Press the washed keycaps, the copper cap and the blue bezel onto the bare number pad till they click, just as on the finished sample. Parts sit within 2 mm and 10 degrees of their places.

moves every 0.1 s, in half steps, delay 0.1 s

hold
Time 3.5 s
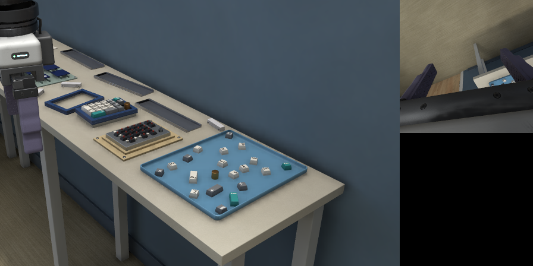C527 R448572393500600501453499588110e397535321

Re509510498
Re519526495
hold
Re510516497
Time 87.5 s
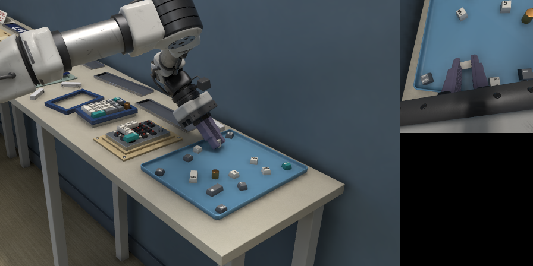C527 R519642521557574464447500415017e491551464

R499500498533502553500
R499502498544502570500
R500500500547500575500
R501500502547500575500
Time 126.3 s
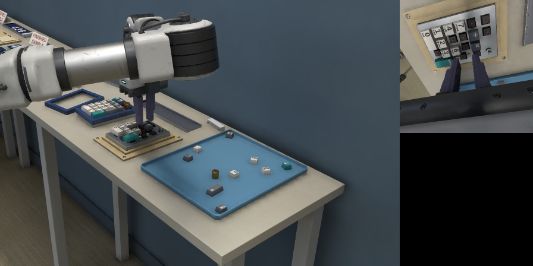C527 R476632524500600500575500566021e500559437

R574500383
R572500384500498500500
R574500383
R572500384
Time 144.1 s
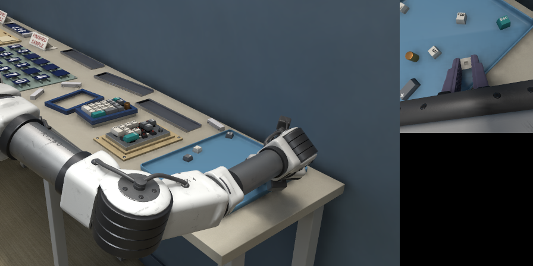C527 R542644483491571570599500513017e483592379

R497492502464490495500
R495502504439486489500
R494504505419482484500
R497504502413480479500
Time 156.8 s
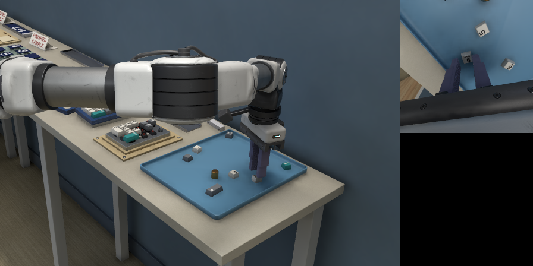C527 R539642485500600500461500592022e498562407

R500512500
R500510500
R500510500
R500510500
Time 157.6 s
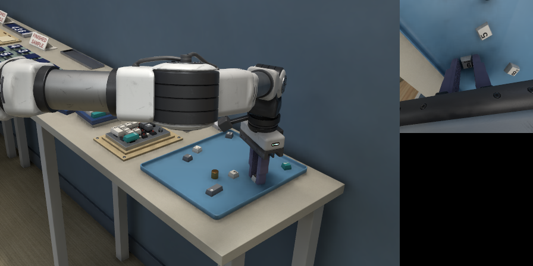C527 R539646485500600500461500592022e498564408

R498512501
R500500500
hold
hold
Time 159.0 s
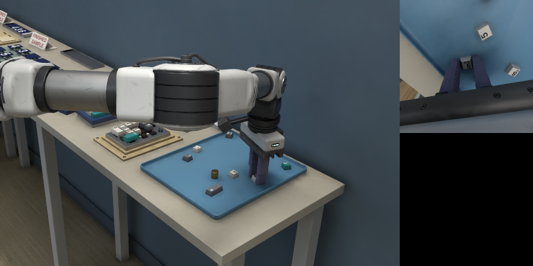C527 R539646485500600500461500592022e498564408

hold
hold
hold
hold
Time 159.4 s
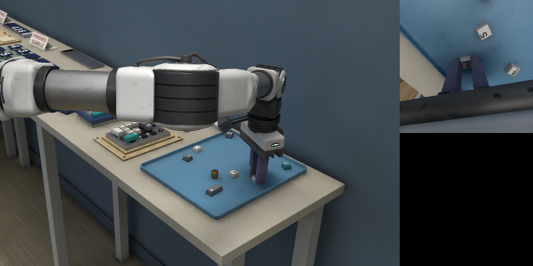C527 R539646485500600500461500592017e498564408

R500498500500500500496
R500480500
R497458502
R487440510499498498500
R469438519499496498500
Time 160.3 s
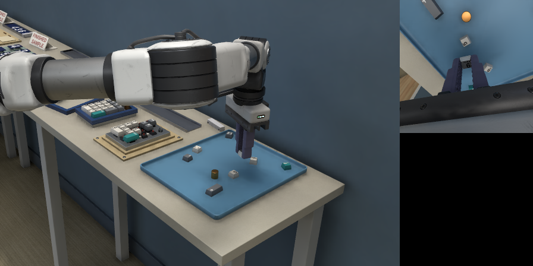C527 R526632494501600500456501590017e498555411

R400500567500488503500
R400502567500488503500
R400502567500488500500
R402500565500486500500
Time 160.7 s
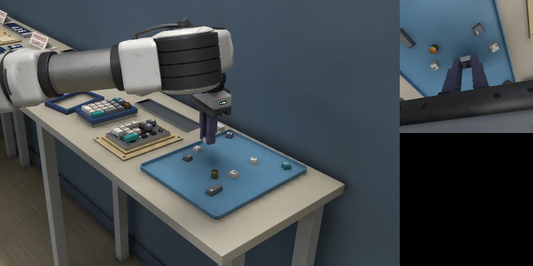C527 R506632508500600500448500585017e499554421

R402500565500486500500
R403502567501486502500
R403508567501488502500
R407514563500488500500
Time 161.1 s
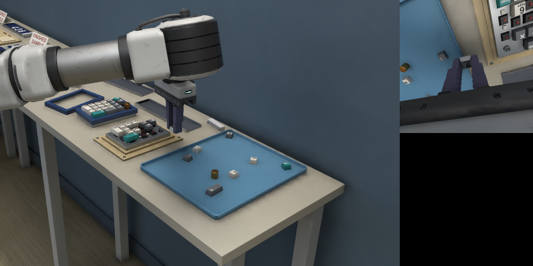C527 R486633521500600500440500580017e499554436

R423518551500490500500
R442516539500492500500
R465512524
R481508515
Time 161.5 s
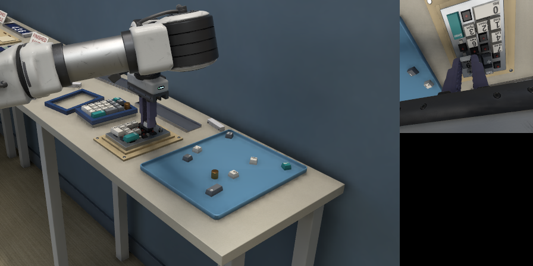C527 R472636531501600499435501576017e498556448

R494504505503498500500
hold
hold
R500500500
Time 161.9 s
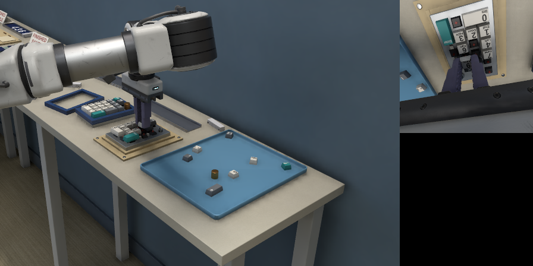C527 R470636532500600501434500575017e498557448

hold
R500502500
R500504497498500501500
R499510496
R499514498
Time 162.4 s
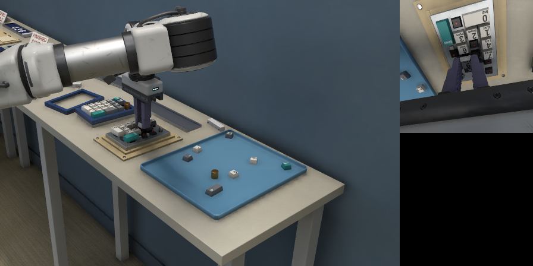C527 R470637532500600500434500575017e498557448

R500514500
R500510500
hold
hold
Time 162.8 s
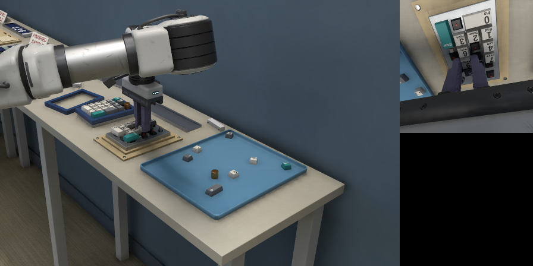C527 R470640532500600500434500575017e498558448

hold
hold
R500500500500500500510
R500500500500500500504
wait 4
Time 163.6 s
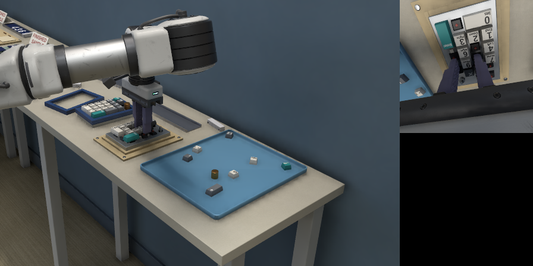C527 R470640532500600500434500575021e498558448

R500498500
R500488500
R502478499
R510482490
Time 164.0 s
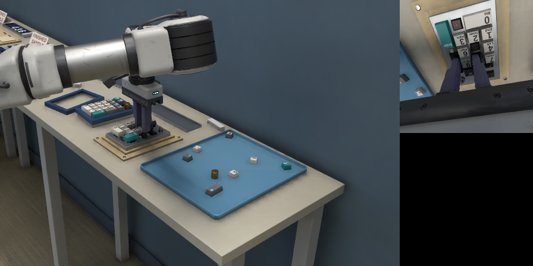C527 R470638532500600500434500575021e498557448

R517494482
R515504483
R507508492
R500514497
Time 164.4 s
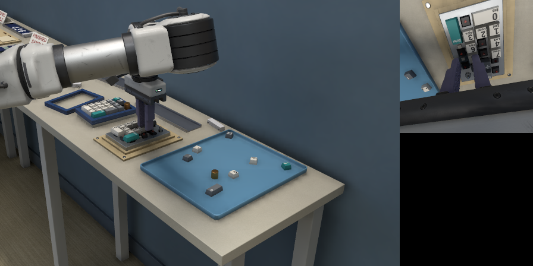C527 R473637529500600500434500575021e499557445

R500520500
R500520500
hold
hold
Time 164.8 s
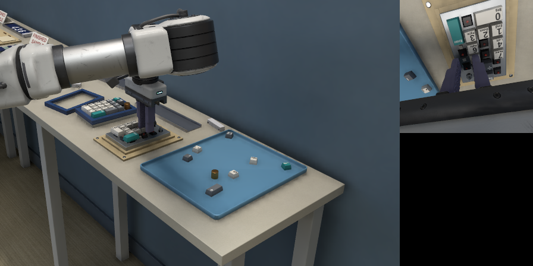C527 R473638529500600501434499575021e499557444

R500496500
R503478498497502500500
R516466495
R536468488499506498500
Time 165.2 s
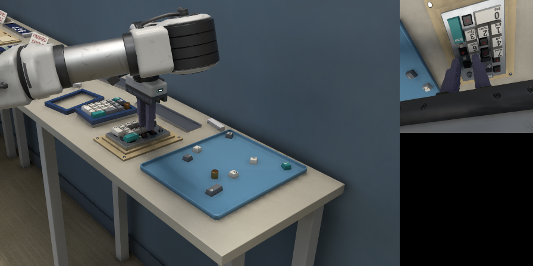C527 R474634529500600500435500576021e498555444

R570484476500510500500
R604496465500514500500
R622500459500516500500
R624498458500518500500
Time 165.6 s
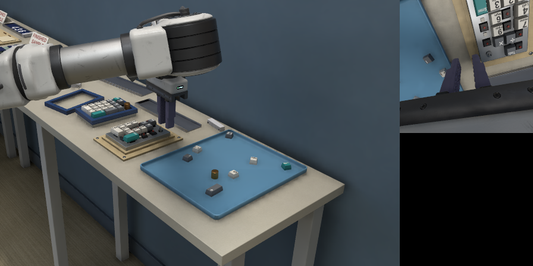C527 R492632522500600500442500581021e499555434

R622500459500518500500
R622500459499518498500
R624500458500516497500
R624500458500516497500
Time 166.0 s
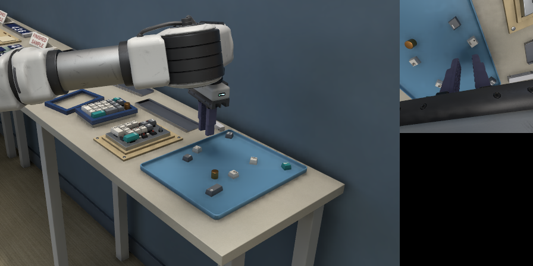C527 R517632514500600500452500588021e500557426

R624500458500518500500
R622502459500518500500
R622514459502516499500
R615528462500516497500
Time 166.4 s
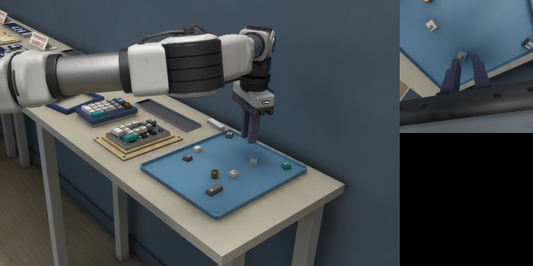C527 R541633505500600500463500593021e500560425

R597534469499514498500
R571532478499510498500
R543524487
R525516493502502499500
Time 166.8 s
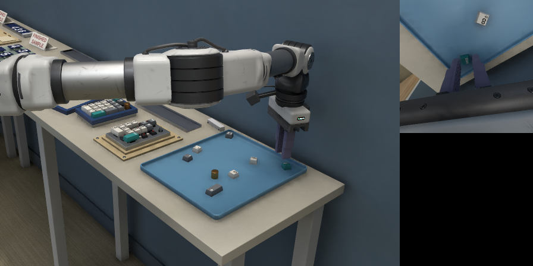C527 R557639499500600499470500595021e501566430

hold
R503502500
R498500501499500498500
hold
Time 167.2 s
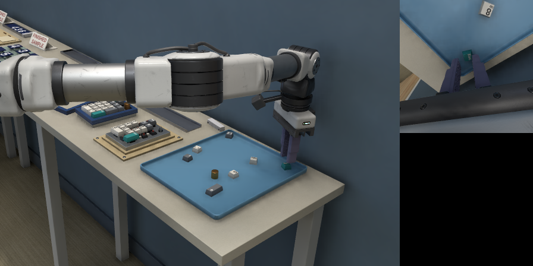C527 R558640499500600500470500595021e501567430

hold
R500514503500502500500
R498526504
R498532504
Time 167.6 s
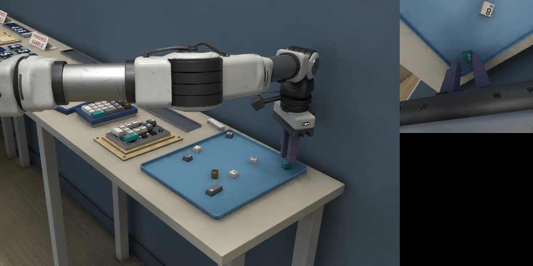C527 R558642500500600500471501596021e501568431

R500526503
R500518500
R500510500
hold
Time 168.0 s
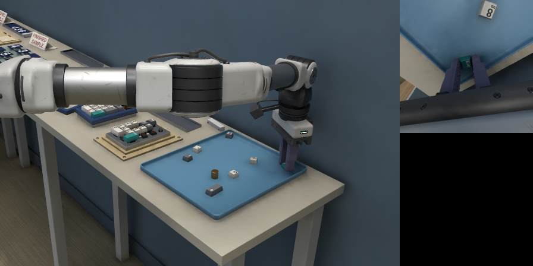C527 R558646500500600500471501596021e501570431

hold
hold
R500500500500500500493
hold
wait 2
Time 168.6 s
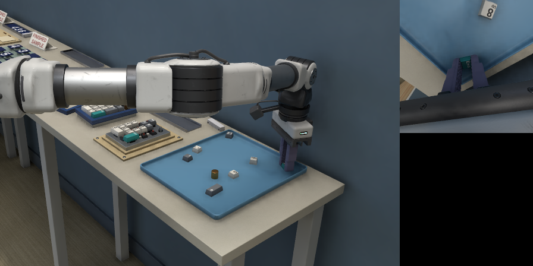C527 R558646500500600500471501596017e501570431

R500490500
R500470500500500500496
R492448503500504500500
R477434510500508500500
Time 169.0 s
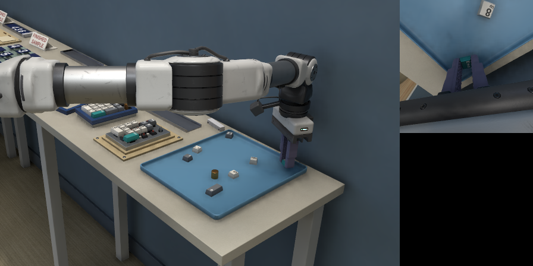C527 R557641500500600500471501596017e501567431

R451442525500518500500
R420462541501530502500
R399482552501538502500
R393492557500542503500
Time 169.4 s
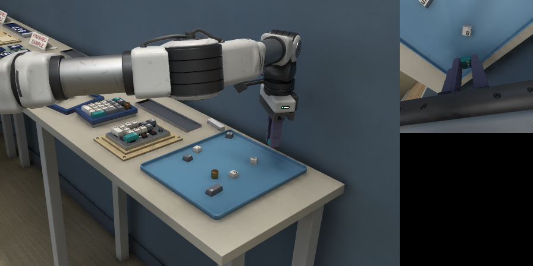C527 R544632507501600500489500599017e500560428

R391498558498542501500
R389500560500542500500
R389502560500542500500e495478529
R390500557501542502500e495480539
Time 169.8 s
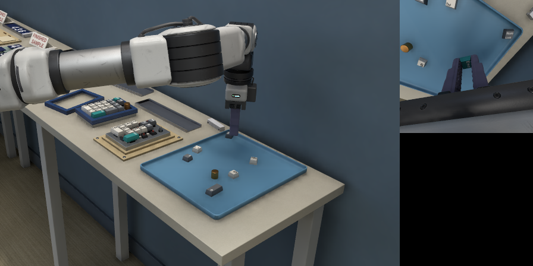C527 R522632519501600500518500598017e500556433

R393500557501542502500e493480543
R393500557501542502500
R393498557500542500500
R391500558500542500500
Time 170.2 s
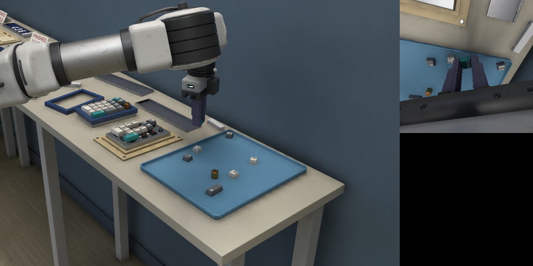C527 R500632531500600500546500589017e498552443

R393504557500542500500
R394510556501542502500
R407514549501536502500
R426518539500530500500
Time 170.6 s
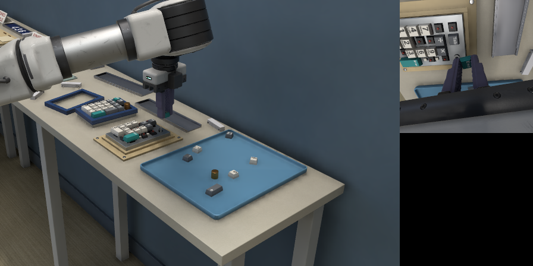C527 R479634543500600501568500573017e495551456

R449516526500520500500
R471510518500512500500
R486504508
hold
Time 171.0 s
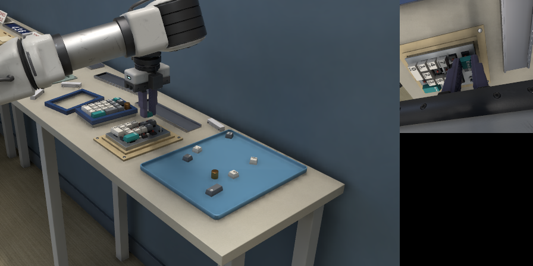C527 R472636547500600500575500566017e493552461

hold
hold
R502504499
R502508499
R502514499
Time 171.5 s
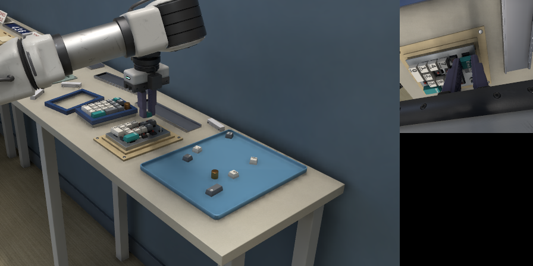C527 R472637546500600500575500566017e493553461

R500516500
R500514500
R500508500
hold
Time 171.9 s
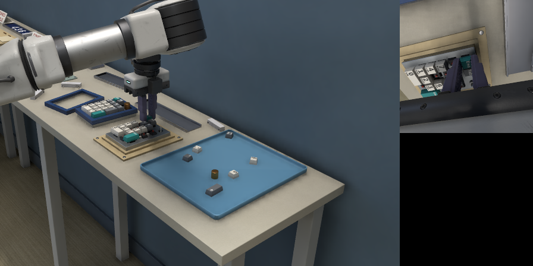C527 R472639546500600500575500566017e493554462

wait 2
R500500500500500500510
R500500500500500500504
R500494500
R500482500
R494478495
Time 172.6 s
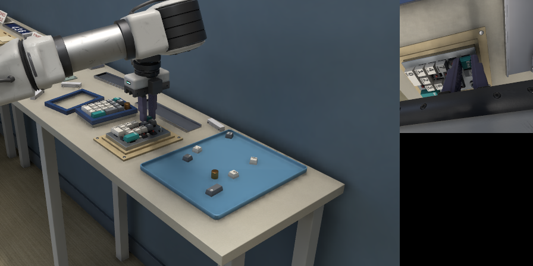C527 R472639546500600500575500566020e493553462

R483486485
R482498483
R490506490
R496512495
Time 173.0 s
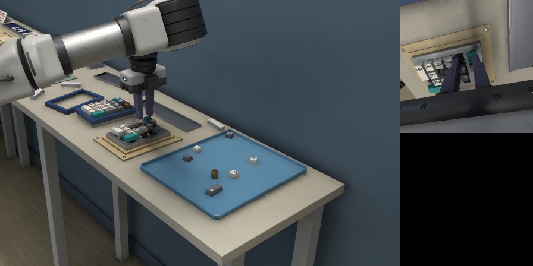C527 R470636544500600500575499566021e493552460

R499520498
R499518498
R499518498
hold
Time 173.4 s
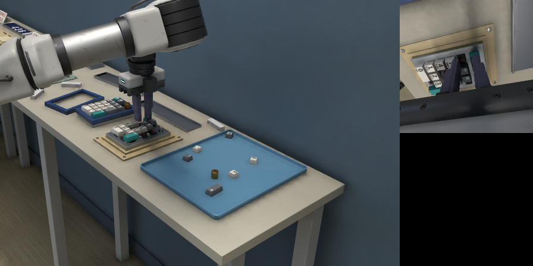C527 R469638544501600501575499566021e493552460

hold
R500496500
R502476499
R511466491498498501500
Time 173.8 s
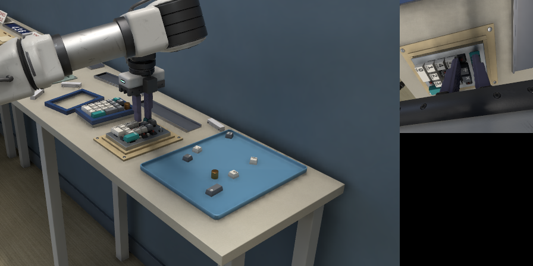C527 R470636544500600500575500566021e493551460

R527470479500494500500
R555486460501490502500
R579496445500486500500
R591500435500484500500
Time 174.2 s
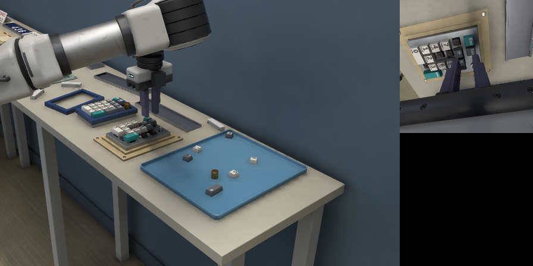C527 R479632537500600500571500570021e496550450

R593502434500484500500
R591514435498484501500
R587528439498484501500
R571536448500488500500
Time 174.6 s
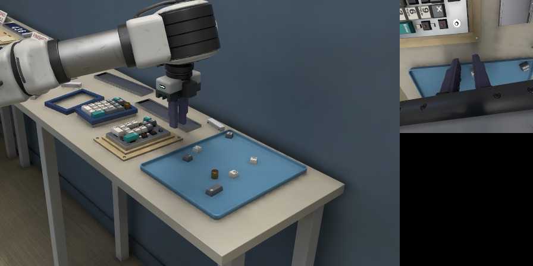C527 R497635524499600500563500578021e499552436

R554534461500490500500
R533524477
R519516488
hold
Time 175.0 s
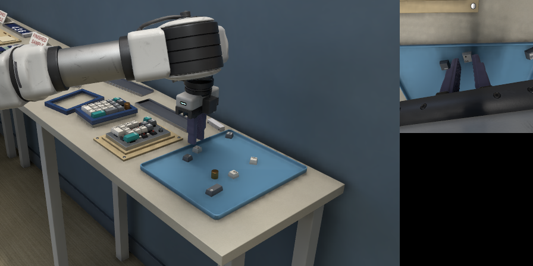C527 R505640518499600500559501581021e500555431

R503502498
hold
hold
R498512501500502497500
R500524503500504497500
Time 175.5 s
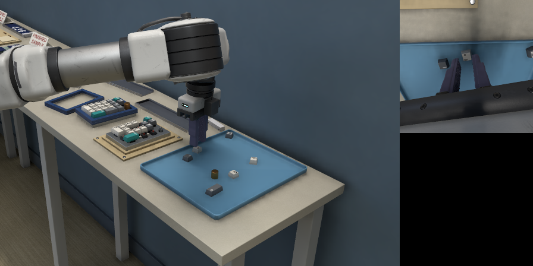C527 R506641517500600500559500580021e500555431

R500530503
R500524503
R498516501
R500508500
